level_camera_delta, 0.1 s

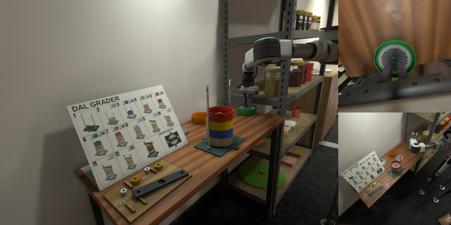R 455 352 1135, 0 100 0, -67 0 74, 15. Base. Camera 407, -3 30 95, 100 9 0

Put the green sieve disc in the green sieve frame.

R500505500500500500486 B500500500
